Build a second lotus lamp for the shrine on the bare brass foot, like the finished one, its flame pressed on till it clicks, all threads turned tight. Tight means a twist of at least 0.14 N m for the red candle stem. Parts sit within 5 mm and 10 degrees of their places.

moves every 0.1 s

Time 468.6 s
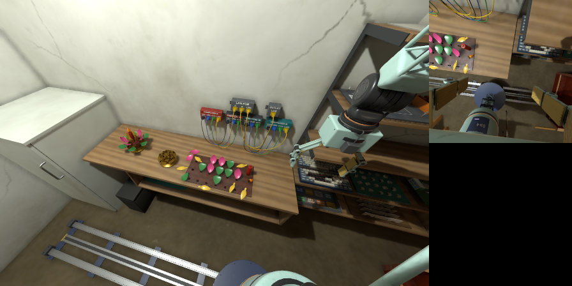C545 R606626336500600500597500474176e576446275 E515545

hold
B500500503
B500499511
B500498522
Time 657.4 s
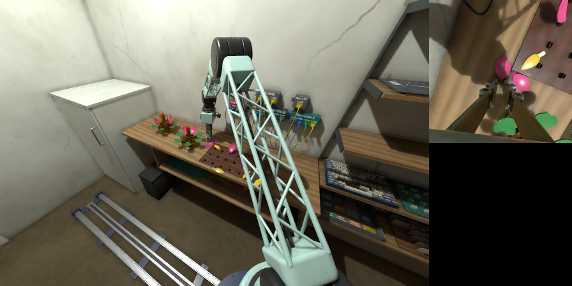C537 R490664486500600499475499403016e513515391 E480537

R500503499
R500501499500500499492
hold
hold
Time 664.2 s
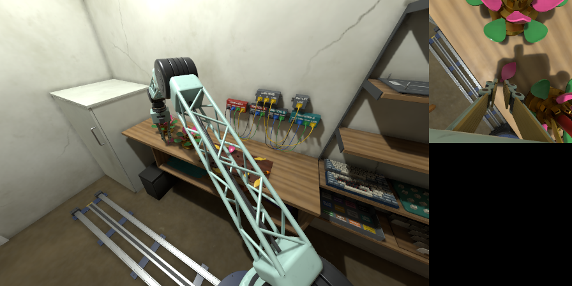C537 R410656474500600501592500539018e468528380 E480537

R501495504500464500500
R501496504500464500500
R500497504500464500500
R500497504500465500500
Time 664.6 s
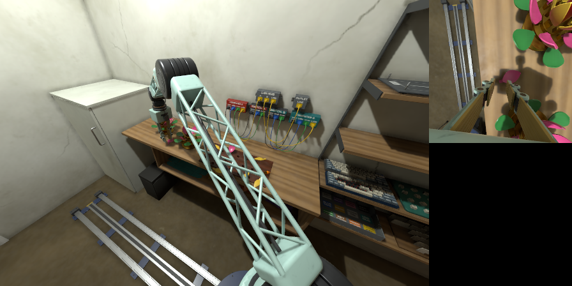C537 R410655475500600501560500580043e469528381 E480537

R501497505500465500500
R501498506500464500500
R500498506500464500500
R500499505500464500500
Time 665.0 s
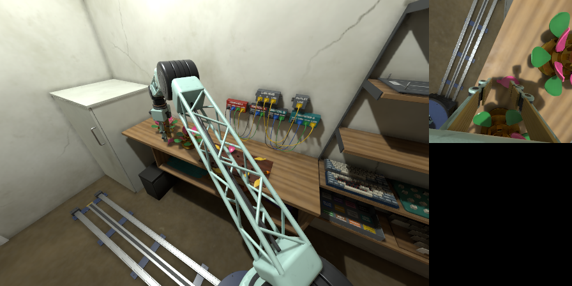C537 R411654477500600500513500599052e469530382 E480537

R501498505500464500500
R501498506501464500500
R501499506501464500500
R501499506500464500500
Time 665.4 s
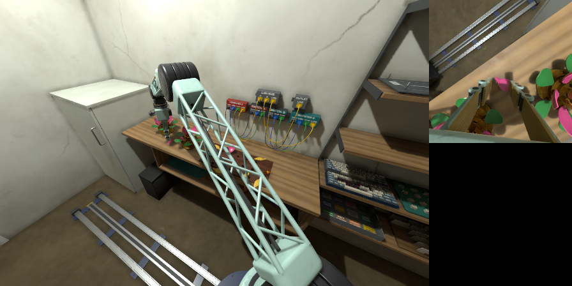C537 R411653479500600500462499592052e469532383 E480537

R501499506500465500500
R501499506500465500500
R501499505500464500500
R501499506500464500500
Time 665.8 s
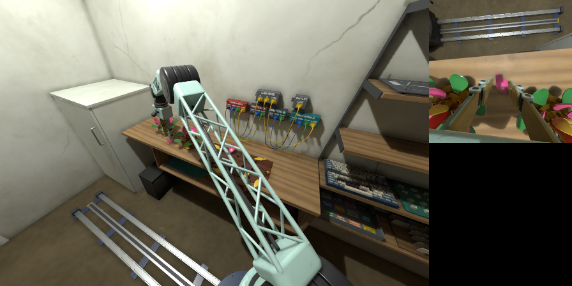C537 R411652482500600500421500562052e469534385 E480537

R501499506500466500500
R501500507500469500500
R501501507501476500500
R501504506500484500500
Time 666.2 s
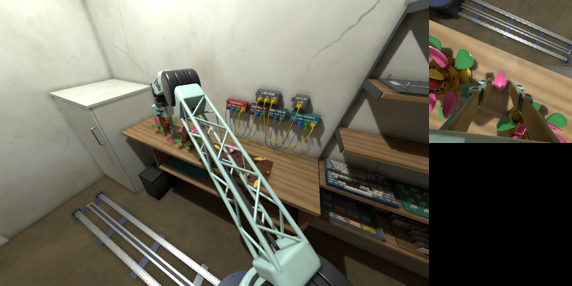C537 R412652484500600500403500522052e469537386 E480537

R500506504500492500500
R500508502
R500506500
R500503500
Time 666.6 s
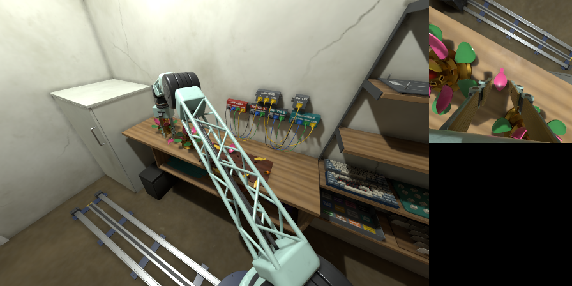C537 R412655486500600499401500515052e469540387 E480537

hold
hold
hold
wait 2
R500502500
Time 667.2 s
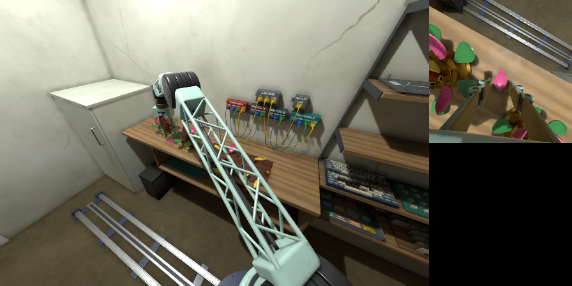C537 R412655486500600500401500516052e469540387 E480537

R500506500500499500500
R500511500
R499515500
R499515500
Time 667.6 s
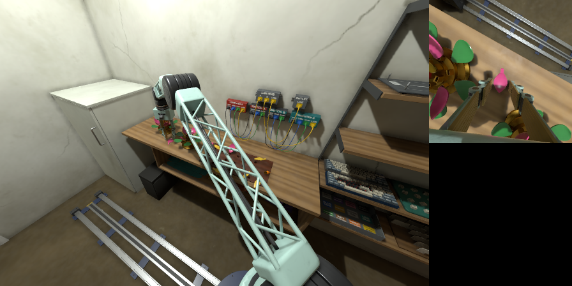C537 R412659486500600499401500515052e469542388 E480537

R500514500
R501510500
R500507500
hold
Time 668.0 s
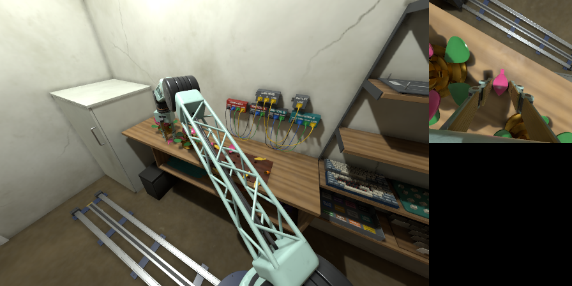C537 R412664486500600499401500515052e468544389 E480537

R500502500
R500501500501500500481
hold
hold
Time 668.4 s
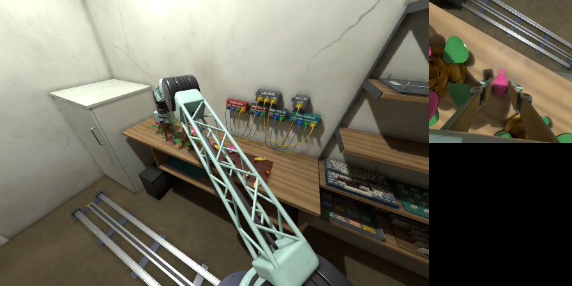C537 R412664486500600500401500515047e468543388 E480537

hold
hold
hold
hold
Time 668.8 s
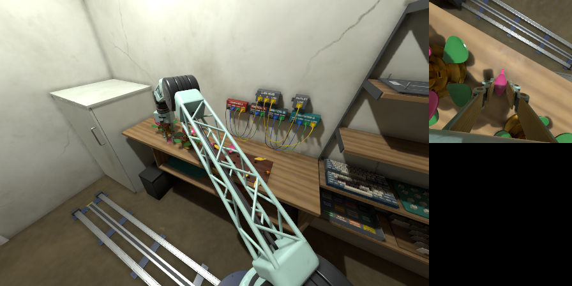C537 R412664486500600500401500515036e468543388 E480537

R501494500
R501486500
R502474500
R503466499
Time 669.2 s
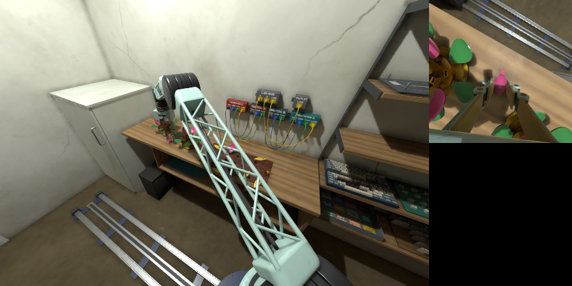C537 R412659486500600501401500515036e469540387 E480537

R508458498
R513455498
R518455497499502499500
R521457496499505497500
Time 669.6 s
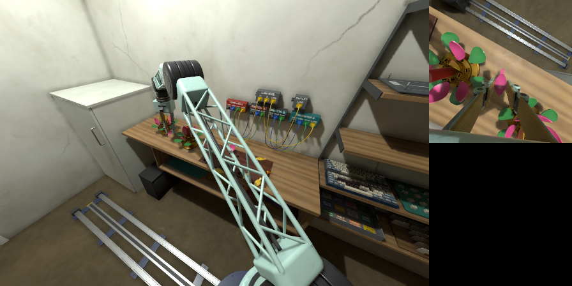C537 R417641485500600501401499516036e473529384 E480537

R523460495500512491500
R523464495501518486500
R523468495502524481500
R524470495504528478500
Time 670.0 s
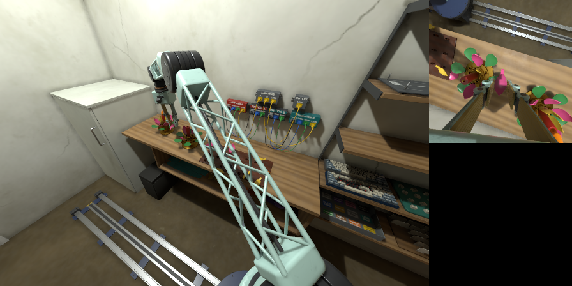C537 R426625483514599501408512538036e473524381 E480537

R524473495507529476500
R525474495509528475500
R526476495512527475500
R527479494514527476500
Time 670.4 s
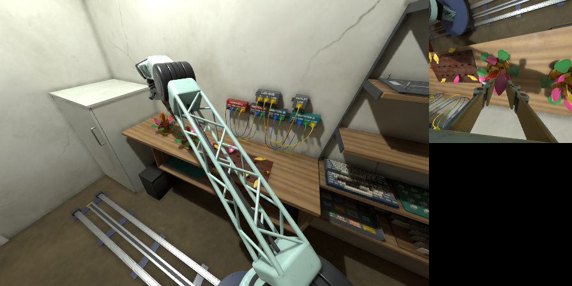C537 R436614481542591502437528573036e465532380 E480537

R528480494516526477500
R527483494517525478500
R527487494517522479500
R527492494517519481500
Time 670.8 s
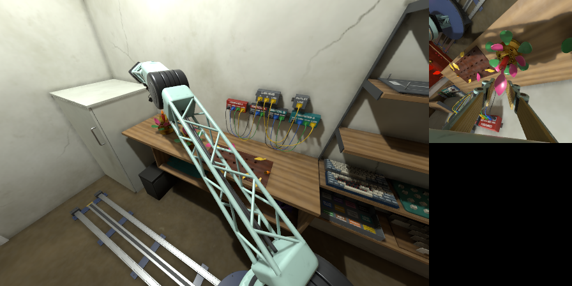C537 R447607478566575502474521594036e459537380 E480537

R526499495516516485500
R524504495514513488500
R523512495510510491500
R520520496508507494500
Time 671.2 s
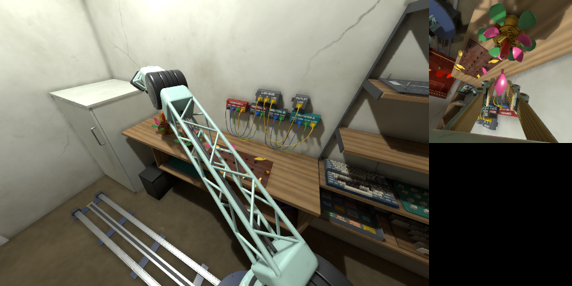C537 R457608476578562502494504600036e459537379 E480537

R517528497505504497500
R513533497
R510539498
R507542499500500501500
